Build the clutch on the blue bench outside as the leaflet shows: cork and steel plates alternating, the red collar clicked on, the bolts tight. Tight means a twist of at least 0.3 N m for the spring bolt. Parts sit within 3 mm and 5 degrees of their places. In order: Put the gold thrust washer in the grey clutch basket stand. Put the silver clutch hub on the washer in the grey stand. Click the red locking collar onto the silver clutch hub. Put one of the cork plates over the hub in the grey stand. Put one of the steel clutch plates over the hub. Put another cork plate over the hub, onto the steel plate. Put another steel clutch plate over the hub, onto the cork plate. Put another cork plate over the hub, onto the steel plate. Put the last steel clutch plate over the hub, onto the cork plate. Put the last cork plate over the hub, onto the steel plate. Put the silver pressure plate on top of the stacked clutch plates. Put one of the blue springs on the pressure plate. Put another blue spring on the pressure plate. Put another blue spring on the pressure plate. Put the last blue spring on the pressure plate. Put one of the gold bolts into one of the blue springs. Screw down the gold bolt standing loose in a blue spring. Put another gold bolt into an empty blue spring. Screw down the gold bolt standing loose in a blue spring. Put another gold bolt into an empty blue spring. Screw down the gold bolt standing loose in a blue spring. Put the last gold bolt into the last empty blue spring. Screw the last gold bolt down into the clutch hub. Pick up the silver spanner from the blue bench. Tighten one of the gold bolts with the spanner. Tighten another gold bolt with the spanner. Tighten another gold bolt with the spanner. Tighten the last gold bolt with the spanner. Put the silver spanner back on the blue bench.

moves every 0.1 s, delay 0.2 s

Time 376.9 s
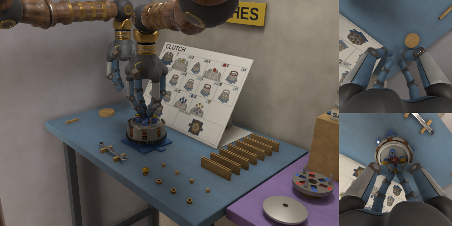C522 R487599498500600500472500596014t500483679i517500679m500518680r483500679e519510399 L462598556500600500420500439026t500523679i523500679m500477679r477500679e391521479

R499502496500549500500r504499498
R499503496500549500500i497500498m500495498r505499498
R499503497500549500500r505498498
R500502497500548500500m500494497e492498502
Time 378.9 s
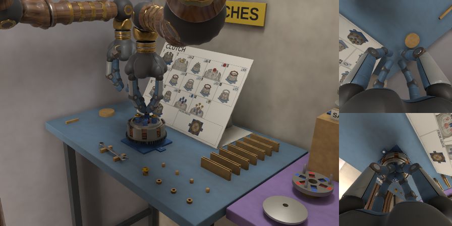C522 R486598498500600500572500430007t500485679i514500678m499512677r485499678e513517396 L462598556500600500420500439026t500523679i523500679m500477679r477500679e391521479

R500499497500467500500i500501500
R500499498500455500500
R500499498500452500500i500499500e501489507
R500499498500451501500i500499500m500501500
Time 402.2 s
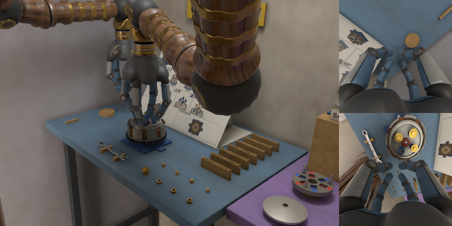C522 R487597466500600502598500480029t500475679i525500679m500524679r475500679e526545369 L462598555500600500420500439026t500523679i523500679m500477679r477500679e391522479

R502527453498470500500e507521463
R502526463499475500500e504516470
R501520476499482500500
R500514486499489500500
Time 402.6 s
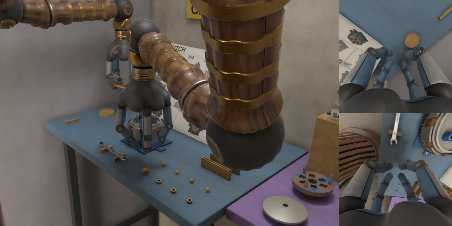C522 R488608446500600501597500524029t500475679i525500679m500524679r475500679e529556350 L462598555500600500420500439026t500523679i523500679m500477679r477500679e391522479

R500507494499495500500
hold
hold
hold
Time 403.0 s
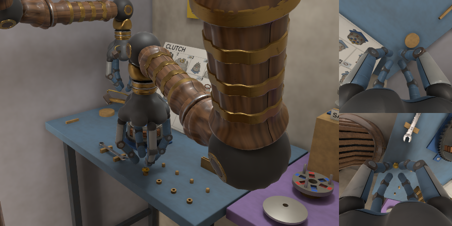C522 R488612443499600500594500534029t500475679i525500679m500524679r475500679e529558347 L462598556500600500420500439026t500523679i523500679m500477679r477500679e391522479

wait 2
R501500499
hold
R500499499
hold
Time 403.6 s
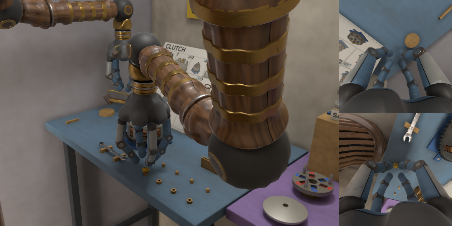C522 R488612443499600500594500534029t500475679i525500679m500524679r475500679e529557347 L462598556500600500420500439026t500523679i523500679m500477679r477500679e391522479

hold
R500504499500500499500
R499509500
R499513499
R500515499
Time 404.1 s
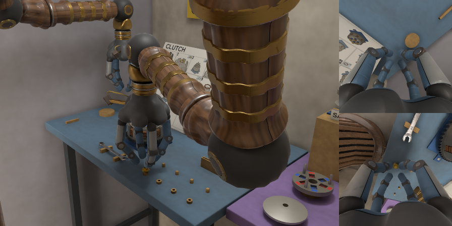C522 R488614443500600500594500534029t500475679i525500679m500524679r475500679e529557348 L462598556500600500420500439026t500523679i523500679m500477679r477500679e391522479

R500515498
R500512498
R500506499
R500501499
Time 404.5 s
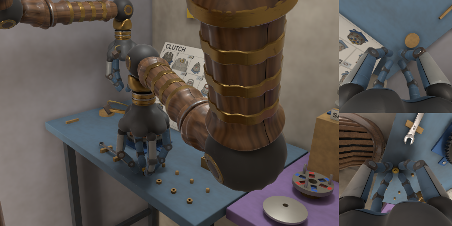C522 R488621443500600500594500534029t500475679i525500679m500524679r475500679e527558347 L462598556500600500420500439026t500523679i523500679m500477679r477500679e391522479

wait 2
Rt500503500i498500500m500498500r502500500
Rt500505500i495500500m500496500r505500500
Rt500505500m500496500
Rt500505500i495500500m500495500r505500500
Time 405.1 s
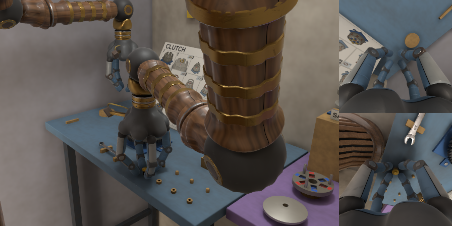C522 R488621443500600500594500534027t500477679i524500679m500524679r476500679e527558346 L462598556500600500420500439026t500523679i523500679m500477679r477500679e391522479

Rt500501500i498500500m500498500
Rt500501499i498500499m500498499r502500499
R500498499
R500492499
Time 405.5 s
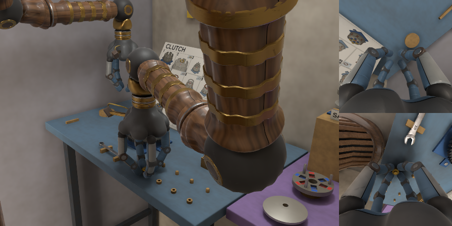C522 R488621443500600500594500534019t500481679i520500679m500520679r480500679e527558346 L462598556500600500420500439026t500523679i523500679m500477679r477500679e391522479

R500485499
R500478501500498500500
R499474505500495500500
R498472519500486500500e513480532
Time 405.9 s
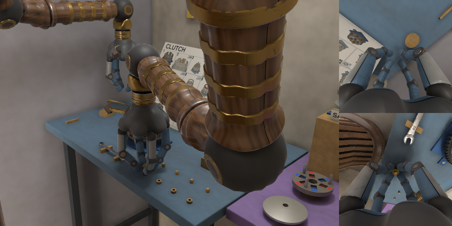C522 R488617443500600500594500534018t500481678i519500678m500520678r481500678e528558348 L462598556500600500420500439026t500523679i523500679m500477679r477500679e391522479

R498472533500475500500
R498470544500468500500
R496469549500464500500
R496470549500463501500
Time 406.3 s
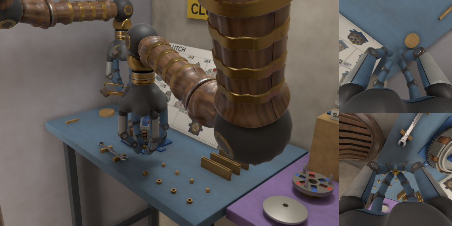C522 R487605454501600500581499559018t500481678i519500678m500520678r481500678e533546364 L462598556500600500420500439026t500523679i523500679m500477679r477500679e391522479

R497473547500464501500
R497483542501465501500e494457541
R498493536501468501500
R500504523501477500500
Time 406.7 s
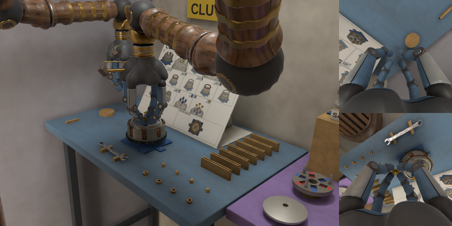C522 R486593476501600499538500592018t500481678i519500678m500520678r481500678e533527385 L462598556500600500420500439026t500523679i523500679m500477679r477500679e391522479

R500509511502486500500
R500507502
R501502499501498501500
hold
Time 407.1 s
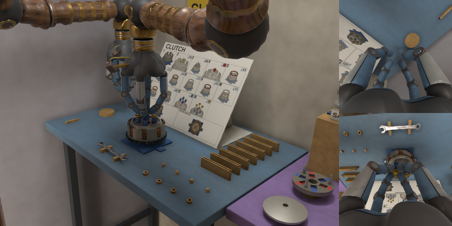C522 R485595485501600500508500600018t500481678i519500678m500520678r481500678e530522390 L462598556500600500420500439026t500523679i523500679m500477679r477500679e391522479

hold
R499504497501501500500
R499508496502502500500
R499509496
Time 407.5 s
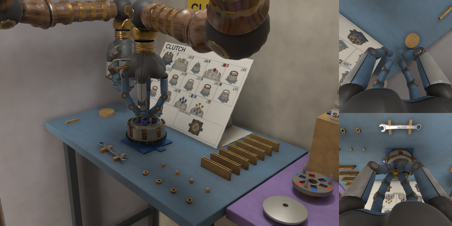C522 R486596485500600501507499600018t500481678i519500678m500520678r481500678e530522389 L462598556500600500420500439026t500523679i523500679m500477679r477500679e391522479

R500507497
R500506498
R500505499
hold
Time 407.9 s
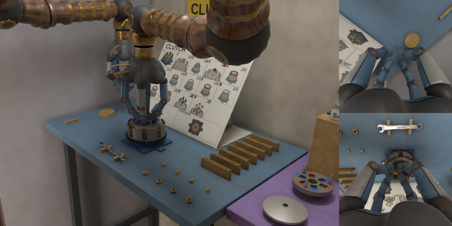C522 R485600485500600502509498600018t500481678i519500678m500520678r481500678e530524388 L462598556500600500420500439026t500523679i523500679m500477679r477500679e391522479

hold
R500499498
hold
hold
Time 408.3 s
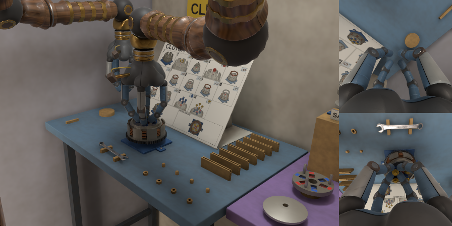C522 R485601485500600502509498600018t500482678i519500678m500519678r481500678e530524388 L462598556500600500420500439026t500523679i523500679m500477679r477500679e391522479

hold
Rt500499500i501500500m500501500r499500500
Rt500497500i502500500m500502500r498500500
Rt500496501i504500501m500503501r497500501
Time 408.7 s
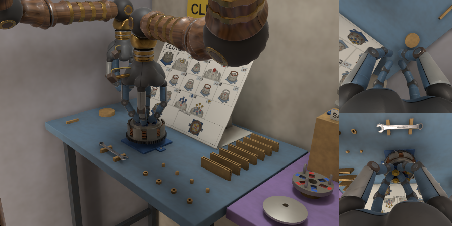C522 R485601485500600502509498600018t500482678i519500678m500519678r481500678e530524388 L462598556500600500420500439026t500523679i523500679m500477679r477500679e391522479

Rm500503501r497500501
hold
hold
R500492498499500499500
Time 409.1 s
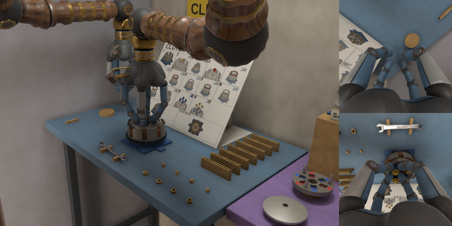C522 R485601485500600502509498600025t500478679i522500679m500522679r478500679e530524388 L462598556500600500420500439026t500523679i523500679m500477679r477500679e391522479

R500486498498500499500
R499489499
hold
hold
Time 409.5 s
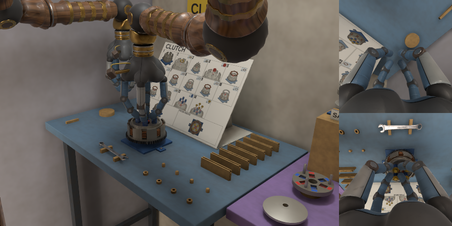C522 R485597485501600500509500600025t500478679i522500679m500523679r477500679e529523389 L462598556500600500420500439026t500523679i523500679m500477679r477500679e391522479

hold
R501499498500479500500t500505500i495500500m500495500r505500500
R501499498500458500500e505489506
R500498499500451501500t500505500i494500500m500494500r506500500
R500498499500451501500t500505497i492500496m500492496r508500496
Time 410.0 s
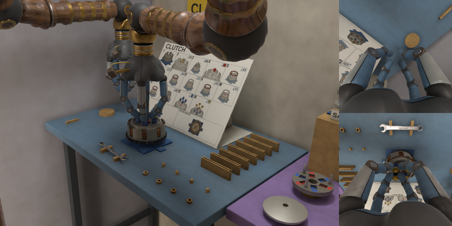C522 R485598485501600500487500599021t500480679i521500679m500521679r479500679e531521390 L462598556500600500420500439026t500523679i523500679m500477679r477500679e391522479

R500499498500451500500t500501499i499500499m500498499r502500499e504487507
R500498498500451500500t500500501i500500501e506483509
R500499499500451500500t500499502i502500502m500502502r498500502
R500499499500451500500
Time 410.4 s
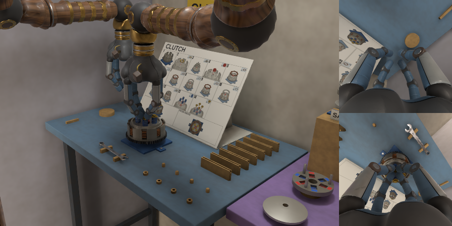C522 R485597485500600501423500564010t500485678i515500677m500515677r486500677e535516392 L462598556500600500420500439026t500523679i523500679m500477679r477500679e391522479

R500499498500451501500e502488506
R500498498500451501500
R501498498500451500500
R500499498500451500500
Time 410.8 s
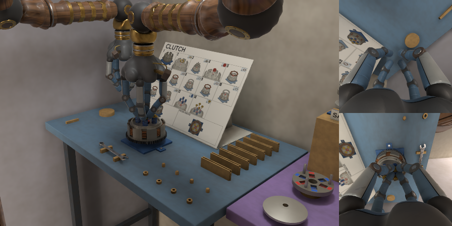C522 R485598485500600500400500495013t500484679i516500679m500516679r484500679e537511394 L462598556500600500420500439026t500523679i523500679m500477679r477500679e391522479

R500499498500451500500
R500499498500451500500e499489506
R500498499500452501500
R500498499500453501500
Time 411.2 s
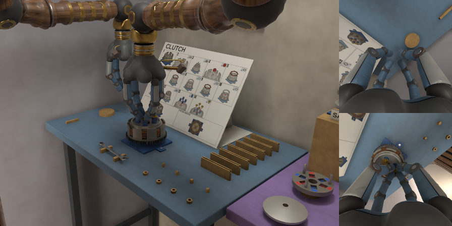C522 R485598484500600500430500428013t500484679i516500679m500516679r484500679e538508396 L462598556500600500420500439026t500523679i523500679m500477679r477500679e391522479

R499499498500453500500e499480509
R500500498501459500500e500471514
R501504499500477500500
R500507499500500501500
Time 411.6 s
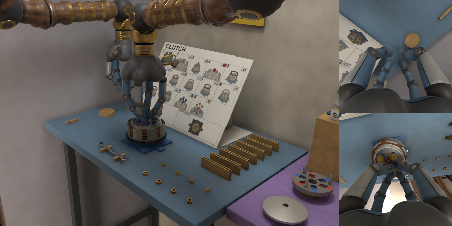C522 R485598485500600500494500400013t500484679i516500679m500516679r484500679e539500399 L462598556500600500420500439026t500523679i523500679m500477679r477500679e391522479

R499505499500526501500e489527491
R499504498500544500500t500499500e485543484
R500505496500550500500e486535487
R500504497500550499500m499498499
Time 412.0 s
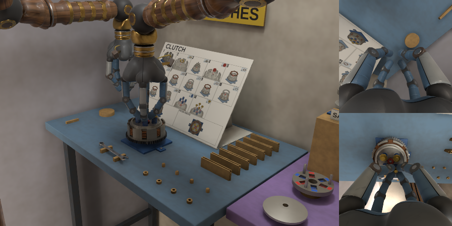C522 R485599485499600500482500402014t500484679i517500679m501517680r484500679e537508396 L462598555500600500420500439026t500523679i523500679m500477679r477500679e391522479

R500504497500550499500i498500499
R500503497500551500500
R499503497500551500500m499498499r501501499
R499503497500551500500i498501499
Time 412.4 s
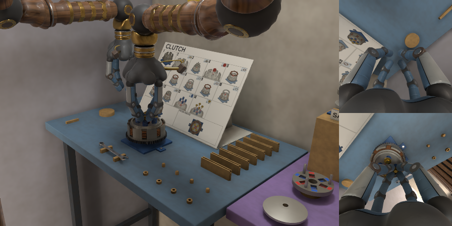C522 R485599485499600500420500440014t500483679i517499679m500517679r483500679e535515393 L462598556500600500420500439026t500523679i523500679m500477679r477500679e391522479

R499504497500551499500t500501499i497501499m499498499e491506499
R499503497500551499500
R500503497500551500500t500502499m499498499
R500503497500551500500i497502499
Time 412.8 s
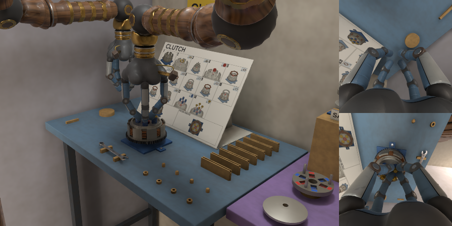C522 R485599485500600501401500511015t500482679i517499679m500517679r483500679e533518391 L462598555500600500420500440026t500523679i523500679m500477679r477500679e391522479

R500503498500551500500
R499503497500551500500t500503499r502500499
R499503497500551500500e489505499
R499503498500551500500r503500499
